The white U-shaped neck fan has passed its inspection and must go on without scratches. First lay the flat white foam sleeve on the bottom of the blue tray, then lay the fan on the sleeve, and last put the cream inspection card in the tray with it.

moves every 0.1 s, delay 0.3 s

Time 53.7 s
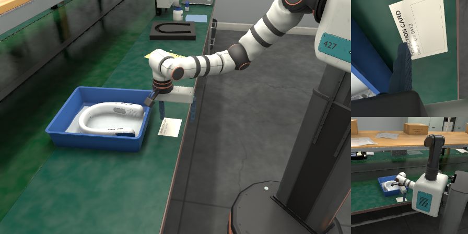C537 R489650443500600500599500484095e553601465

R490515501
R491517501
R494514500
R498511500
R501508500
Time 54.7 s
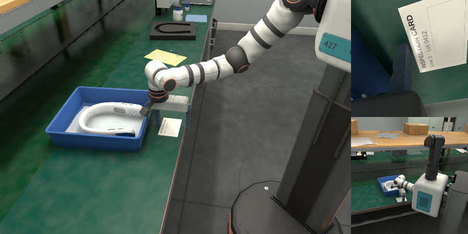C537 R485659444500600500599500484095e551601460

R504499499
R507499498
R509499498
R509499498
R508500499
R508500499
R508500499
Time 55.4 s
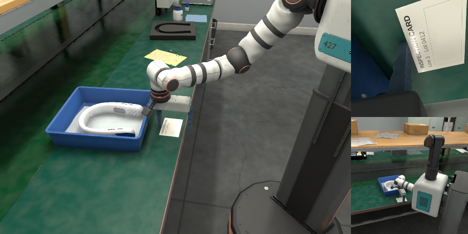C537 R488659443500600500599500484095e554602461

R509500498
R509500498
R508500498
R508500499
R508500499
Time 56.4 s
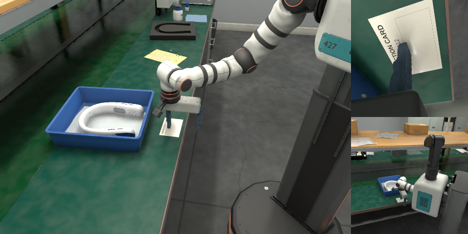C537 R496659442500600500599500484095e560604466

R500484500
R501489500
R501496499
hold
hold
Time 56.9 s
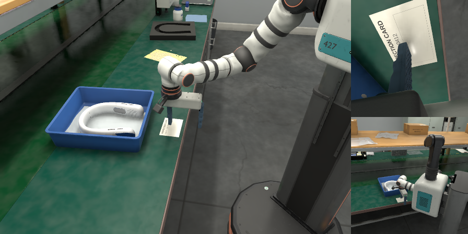C537 R496653442500600500599500484095e559603468

hold
hold
hold
R500500499
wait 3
R488502501502500507500
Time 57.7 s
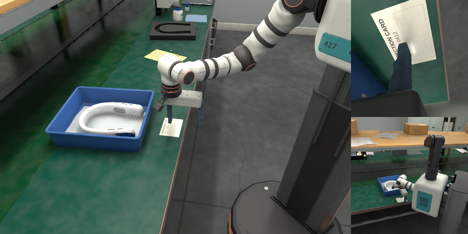C537 R496653442500600500599500484095e558603468

R477505503503500513500
R477508503502500513500
R482509503501500511500
R491510502501500506500
R498510500
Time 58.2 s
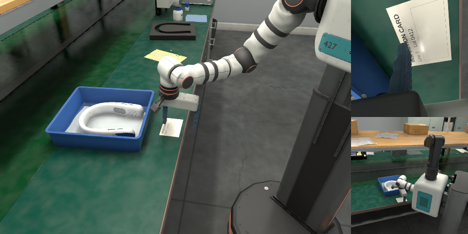C537 R487656443485599503598515484095e559604465

R500506499
hold
hold
hold
R501501500
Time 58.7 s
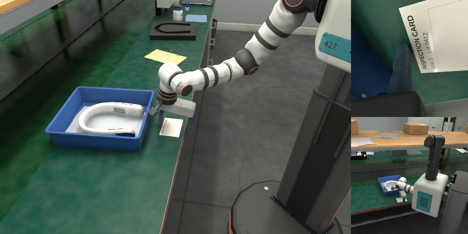C537 R486659444482598504597519484095e560605464

R504501499
R507501498
R510501498500500500500
R511501498
R510501498
R509501498
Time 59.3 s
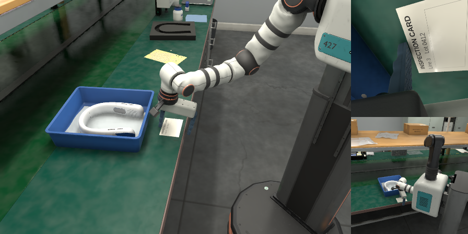C537 R488659443481598504597520484095e562605465

R509501499
R510501499
R510501498
R510501498
R509501498
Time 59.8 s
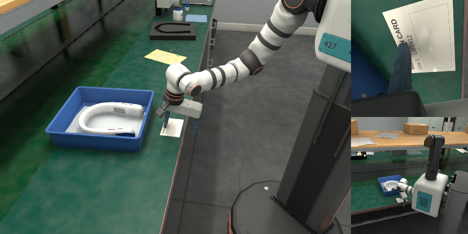C537 R492659443481598504597520484095e565606467

R508501499
R505499499
R502497499
R500496500
R499494500
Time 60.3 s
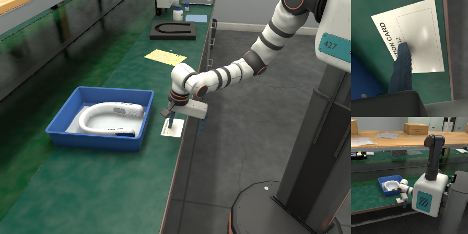C537 R496659442481598504597519484095e568607468

R500488500
R500484499
R501489499
hold
hold
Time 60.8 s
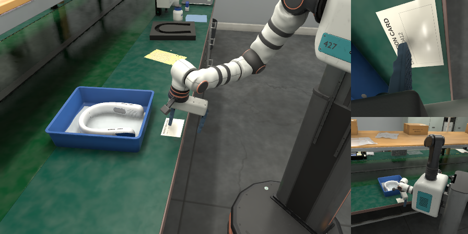C537 R496654442481598504597519484095e567606469

R500500500
R498501500
R489504501
R480507503
R480509502
R486510501
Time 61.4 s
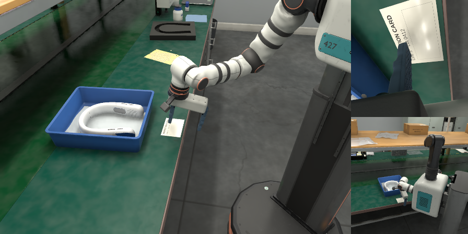C537 R495653442481598504597519484095e565606469

R494510500
R499509500
hold
R501503500
hold
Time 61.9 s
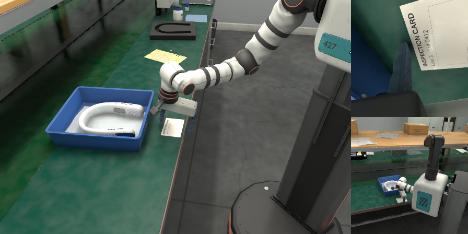C537 R487659443482598504597519484095e561605464

hold
R504503499
R507503499
R510503498
R512503498
R512503498
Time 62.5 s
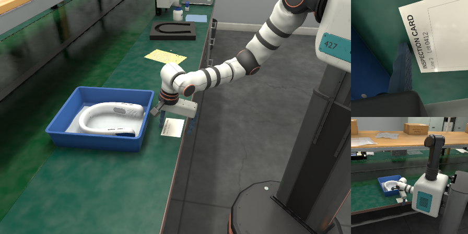C537 R487659443480598504597520484095e562605465

R509503499
R508502499
R508502499
R508502499
R509502499
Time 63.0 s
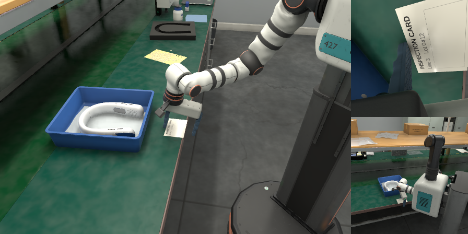C537 R491659443480598503597520484095e565606466

R510502498
R508502498
R505502499
hold
hold
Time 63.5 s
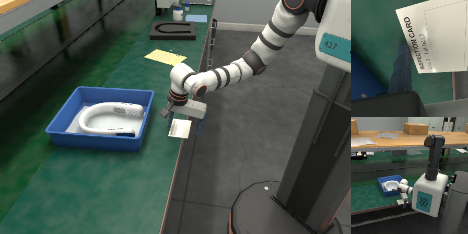C537 R496659442481598503597520484095e568607467

R501500500
R500498500
R499497500
R499494499
R500488499
R501484500500500501500
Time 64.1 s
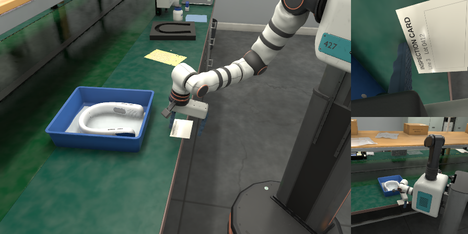C537 R496658442481598504597519484095e568607468

R502489500496497506500
R505496499493493511493
R509498497492492513500
R513498496492492514484
R515498494491492513500
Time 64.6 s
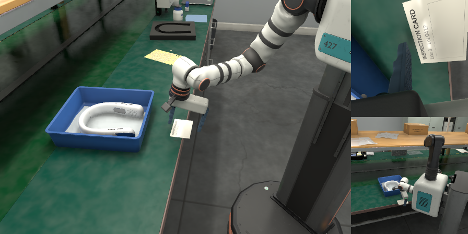C537 R496653442473596497596527488095e571605476

R517499492491491513491
R518499491491490513500
R519499491491490512492
R518499490491490511500
R517500490491490511493
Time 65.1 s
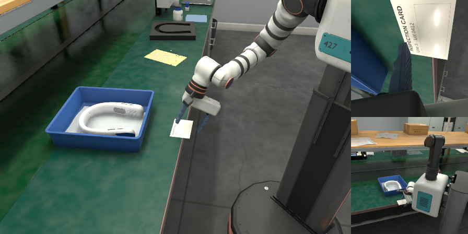C537 R505652439452584477587549496070e585598491

R516500491491490512500
R514501492491490512492
R512501493491490512500
R510502495491491512494
R509503497491491513500
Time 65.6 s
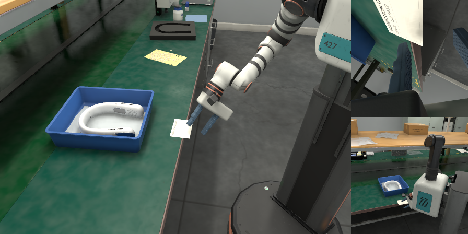C537 R514652435442567454575567502047e598592496

R508503500491491513500
R506502503492493514500
R504502507493494515500
R503502509494494515500
R502502511494494515500
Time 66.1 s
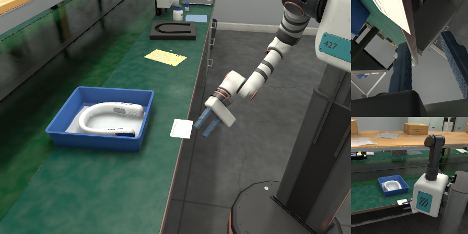C537 R518654434438545436558582501041e603592494

R501501512495495514500
R502500512496497511500
R501500507498498506500
hold
hold
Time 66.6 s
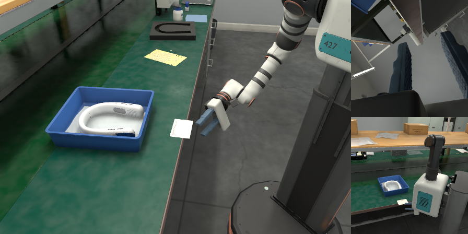C537 R520655441436518426532595495041e601596491

hold
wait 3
R499500498
hold
hold
hold
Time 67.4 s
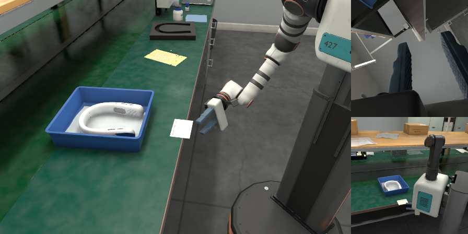C537 R520655442436517425531595495041e600596491

R495502500500500501496
R489505501500500501493
R486505502500500500500
R486505502500500499490
R487505501
R488504501
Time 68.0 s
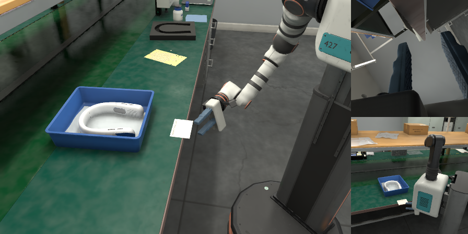C537 R517656442436516425530595495035e597598489

R493503501
R498501500
hold
R500500499500500500470
R500500499
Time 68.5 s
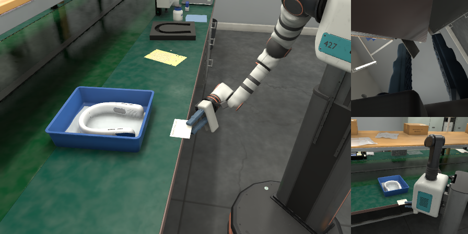C537 R511658443436516425530595495030e593601487

hold
hold
hold
hold
R500506500501500497500
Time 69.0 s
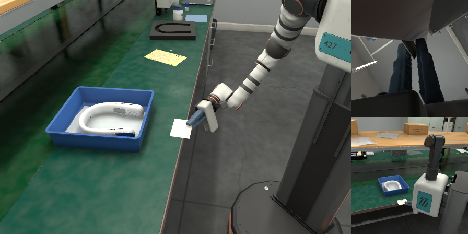C537 R511657443436514425528596494002e593600487

R500504500
R500501500
R500497500
R501493500
R501486500
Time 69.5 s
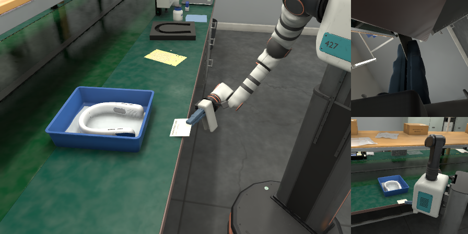C537 R511656443436514425526596495000e593600488

R499479496501500499500
R492479481507499501500
R484481467514497503500
R479479463517498504500
R478476466517499505500
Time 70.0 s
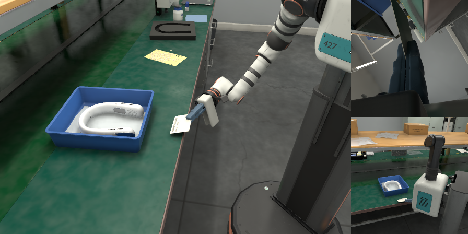C537 R509648440437520425530595500000e594594495

R479474470516500506500
R477471476516501507500
R473470482516503507500
R469471486516504507500
R466477490516502506500
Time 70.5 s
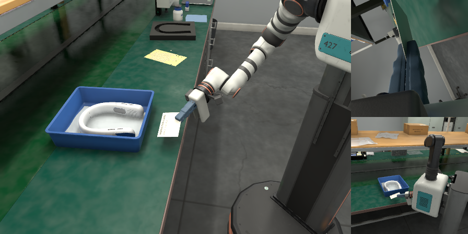C537 R499636424436534431521594527000e587594495

R464484494517501504500
R463492498517499501500
R462499502517496498500
R463503506516494497500
R464504510516493496500
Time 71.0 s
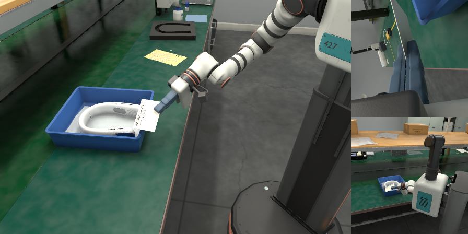C537 R478623419430548447512581557000e572599487

R465503515515492495500
R467502519514491494500
R469499524513491493500
R472496526512491493500
R478495525510491494500
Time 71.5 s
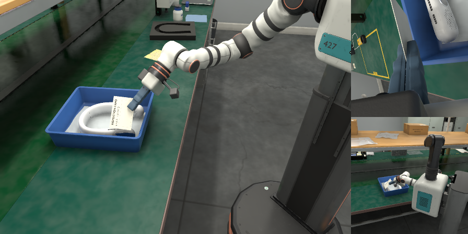C537 R460624424441565453508563578000e553595478

R486496521507492494500
R494497512504496496500
hold
hold
R502500500
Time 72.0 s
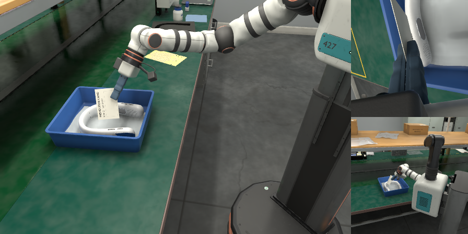C537 R448623437457580457500547588000e539586470

hold
R501502500
R500516498
R499531497
R498534497
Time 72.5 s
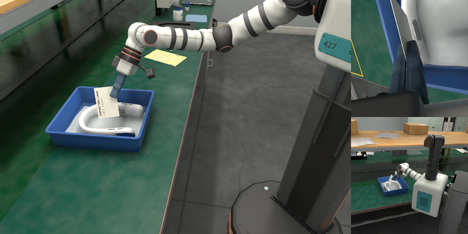C537 R448623437457580458500547588000e539587470

R499530498
R500522499
R501514500500500500516
R502507500
hold
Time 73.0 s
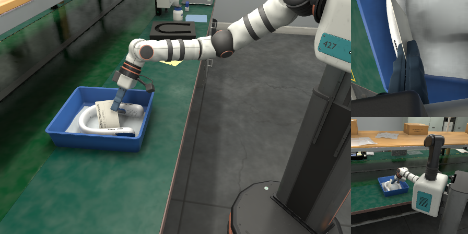C537 R447638436457580457500547588000e539589463

R501499500
R501499500501500501523
hold
R501499500500500500500
hold
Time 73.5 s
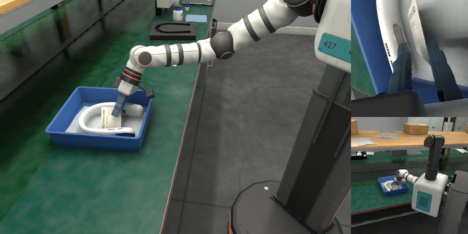C537 R447641436457580458500547588037e539589462

hold
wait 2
R502499499
R503498500
hold
hold
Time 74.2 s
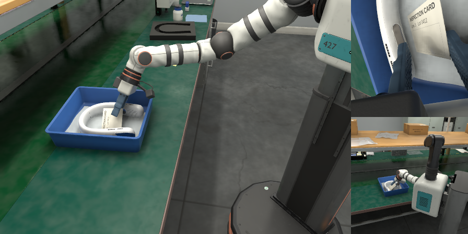C537 R447641436457580458500547588045e539589462

hold
R501498506
R502495513
R504485513
R505475510
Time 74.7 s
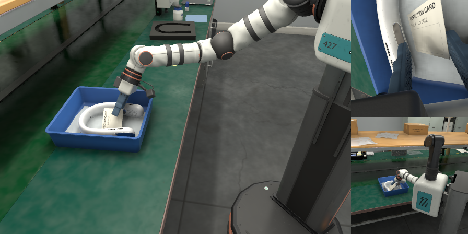C537 R447640438457580458500547588045e539589463

R506467507
R508463503
R510461500
R512459498
R513458497
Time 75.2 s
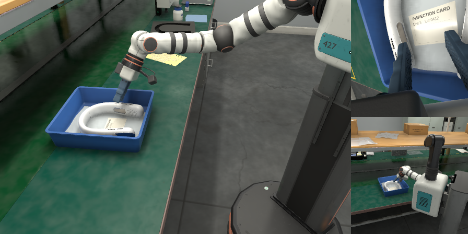C537 R450625442457580458500547588045e541586475

R512460496
R508475497
R504491498
hold
hold
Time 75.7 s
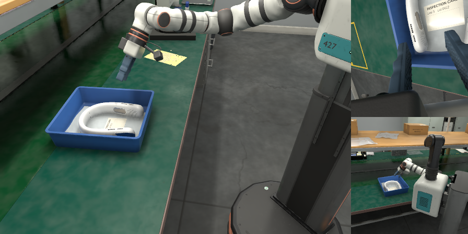C537 R455607442457580458500547588045e542577487

hold
hold
hold
hold
hold
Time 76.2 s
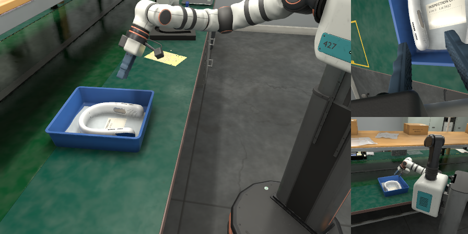C537 R455608441457580457500547588045e542577487

hold
hold
hold
hold
hold
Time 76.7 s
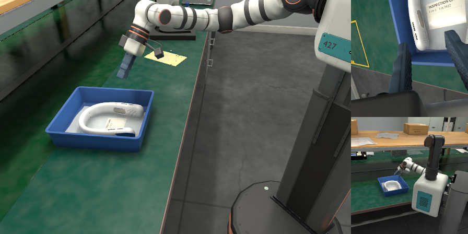C537 R455608441457580457500547588045e542577487

done
